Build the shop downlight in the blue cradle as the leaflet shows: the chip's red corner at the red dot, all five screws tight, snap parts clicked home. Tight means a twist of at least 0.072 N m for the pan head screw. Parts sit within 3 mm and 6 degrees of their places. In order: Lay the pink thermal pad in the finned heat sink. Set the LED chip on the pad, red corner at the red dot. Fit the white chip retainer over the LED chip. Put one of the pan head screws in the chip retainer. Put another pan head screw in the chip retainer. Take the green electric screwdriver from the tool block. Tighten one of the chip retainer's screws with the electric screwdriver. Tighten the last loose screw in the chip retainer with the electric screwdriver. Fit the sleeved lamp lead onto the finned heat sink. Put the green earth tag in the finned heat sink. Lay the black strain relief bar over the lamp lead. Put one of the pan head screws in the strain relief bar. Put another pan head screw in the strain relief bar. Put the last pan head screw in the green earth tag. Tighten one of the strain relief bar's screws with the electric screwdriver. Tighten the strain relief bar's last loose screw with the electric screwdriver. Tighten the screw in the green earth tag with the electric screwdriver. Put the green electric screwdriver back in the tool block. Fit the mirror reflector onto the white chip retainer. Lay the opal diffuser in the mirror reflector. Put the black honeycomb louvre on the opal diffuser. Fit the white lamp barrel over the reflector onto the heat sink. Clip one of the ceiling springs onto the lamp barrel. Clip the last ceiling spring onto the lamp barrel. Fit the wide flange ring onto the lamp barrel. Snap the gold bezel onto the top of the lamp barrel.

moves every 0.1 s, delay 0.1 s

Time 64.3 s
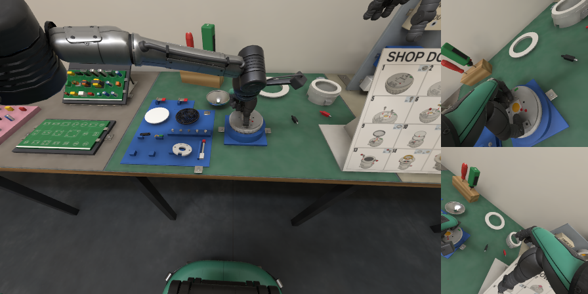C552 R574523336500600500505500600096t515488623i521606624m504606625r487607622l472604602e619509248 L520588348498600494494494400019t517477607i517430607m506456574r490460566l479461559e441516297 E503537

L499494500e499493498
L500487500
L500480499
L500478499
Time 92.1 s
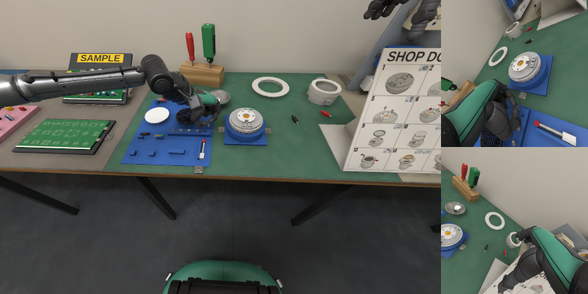C552 R574523336500600500505500600096t515488623i521606624m504606625r487607622l472604602e619509248 L493588345500600499426500433000t518465606i520446608m506457567r490459559l478459554e405527286 E503537

L551472507498500499500e540488521
L554483508e545493521
L555495508499500498500e547499519
L548507506e541504514
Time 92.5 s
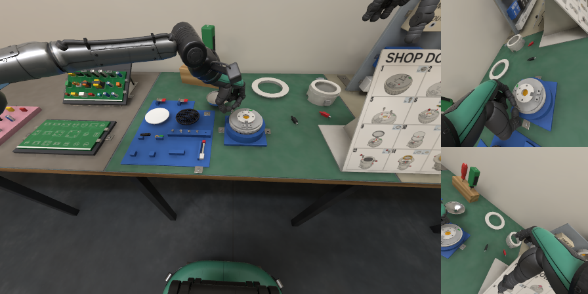C552 R574523336500600500505500600096t515488623i521606624m504606625r487607622l472604602e619509249 L511578348501600497426499433000t518465606i520446608m506457567r490459559l478459554e417524293 E503537

L533514505
L517513503500500499500
L506508501
hold
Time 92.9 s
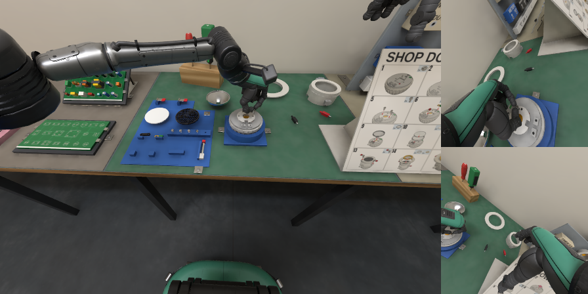C552 R574523336500600500505500600096t515488623i521606624m504606625r487607622l472604602e619509249 L526582350503600496426499433000t518465606i520446608m506457567r490459559l478459554e431526297 E503537

hold
hold
hold
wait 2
L499500500499500498500
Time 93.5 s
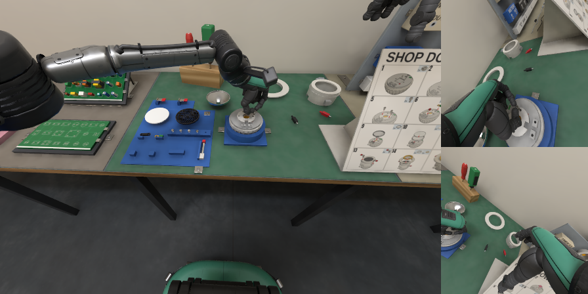C552 R574523336500600500505500600096t515488623i521606624m504606625r487607622l472604602e619509249 L526583350503600496426500433000t518465606i520446608m506457567r490459559l478459554e431526297 E503537

L498502501497500496500
L498503501494500495500
L498504501494500494500
L499505500495500496500
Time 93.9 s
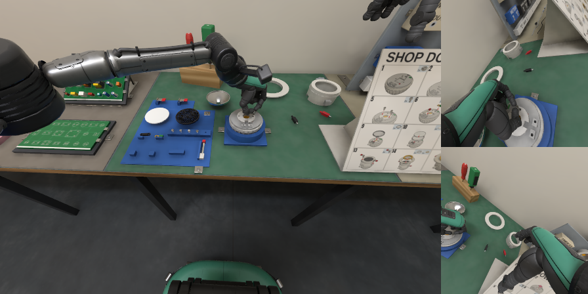C552 R574523336500600500505500600096t515488623i521606624m504606625r487607622l472604602e619509249 L526584350509599490426500433000t518465606i520446608m506457567r490459559l478459554e429530297 E503537

L499504500
L500503499499500499500
L500503499
L500504500
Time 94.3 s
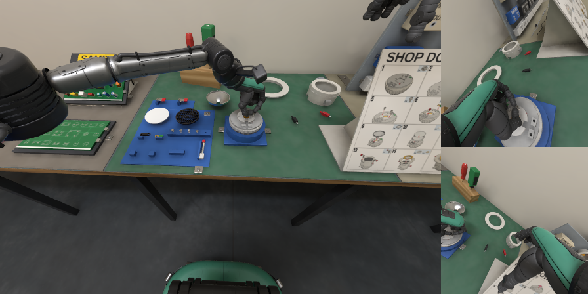C552 R574523336500600500505500600096t515488623i521606624m504606625r487607622l472604602e619509249 L525586350512599487426500433000t518465606i520446608m506457567r490459559l478459554e428531297 E503537

L500504500
hold
Lm500499500
hold
Lm500500501r500500501l501500501
Li500503499
hold
Lt500497499r499499499l500500499
Lm500500499
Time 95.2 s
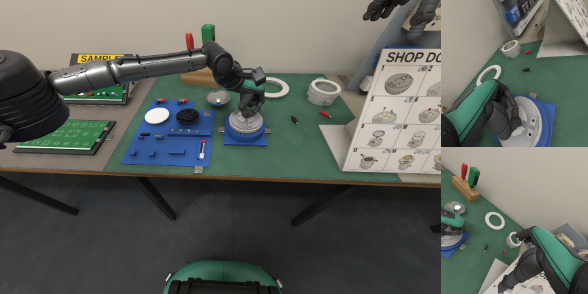C552 R574523336500600500505500600096t515488623i521606624m504606625r487607622l472604602e619509249 L525586350512599487426500433000t518464606i519446608m506456567r490458560l479459554e429532297 E503537

hold
Lt500498499i500502499
L500500500t500501500i500501500m500500501r501500501l500500501
Li500499500m500500501
Lt500502500i500498500
Lt500503500i500497500
Lt500505500i499494500m500500501r500501501
Lt500503500i499493500m500500504r499500502l501501502
Lt500500501m500500505r499500502l501502503
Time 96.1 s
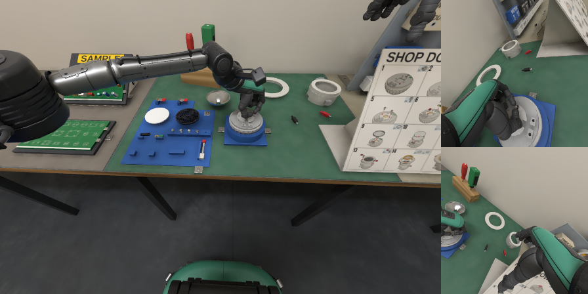C552 R574523336500600500505500600096t515488623i521606624m504606625r487607622l472604602e619509249 L525587350512599487426500433003t518468606i519443608m507456568r491459561l478459555e429532297 E503537

Lm500500505r500500502
Lt500499500r500500502l500500502
Lr500500502l500500502
Lr500500502
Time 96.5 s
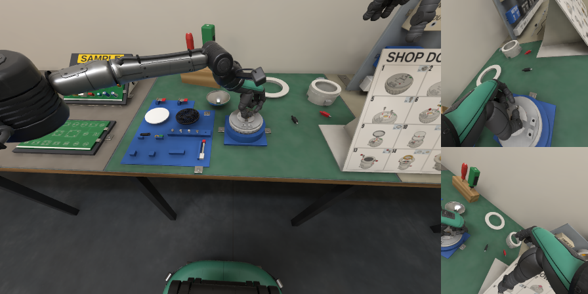C552 R574523336500600500505500600096t515488623i521606624m504606625r487607622l472604602e619509249 L525587350512599487426500433006t518468606i518438608m507457574r490459564l479461558e429532297 E503537

hold
Lr500501501
Lr500501501
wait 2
L497488499t500501500i500499500
L491477498501500501500
L475474496502500502500e476483492
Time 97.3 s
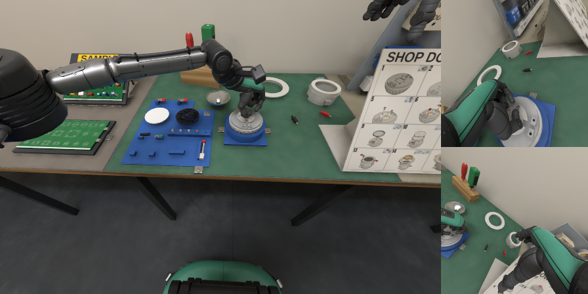C552 R574523336500600500505500600096t515488623i521606624m504606625r487607622l472604602e619509248 L525584350512599488426500433006t518468606i518437608m507457574r490460566l479461559e428532297 E503537

L459481494503500503500
L448489493504500504500
L444496493504500505500
L444503493504500505500e458498477
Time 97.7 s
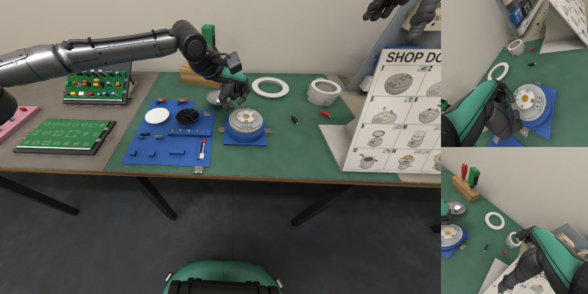C552 R574523336500600500505500600096t515488623i521606624m504606625r487607622l472604602e619509249 L508577348507599493426501433007t518469606i518437608m507456574r490460566l479461559e416526293 E503537

L445509493504500504500e460500475
L451516493503500504500
L458523494502500504500
L470528496501500503500
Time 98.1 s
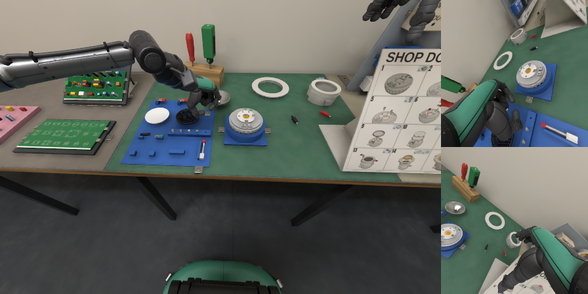C552 R574523336500600500505500600096t515488623i521606624m504606625r487607622l472604602e619509249 L485583345501600499426500432007t518469606i518437608m507456574r490460566l479461559e397528281 E503537

L481531498501500502500
L491529499
L496524499
L498514500
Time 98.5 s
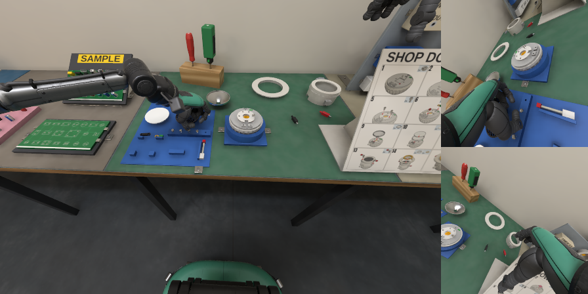C552 R574523336500600500505500600096t515488623i521606624m504606625r487607622l472604602e619509249 L480593344500600500426499432007t518469606i518437608m507456574r490460566l479461559e395532279 E503537

hold
hold
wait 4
L500502500
L500504500
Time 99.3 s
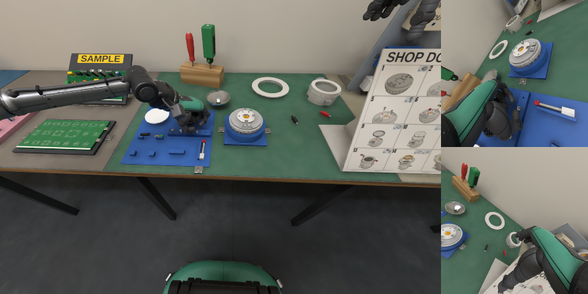C552 R574523336500600500505500600096t515488623i521606624m504606625r487607622l472604602e619509249 L480596344500600500426499432007t518469606i518437608m507456574r490460566l479461559e395533279 E503537

L500506500
L500505500
L500505500
L500503499e500498500
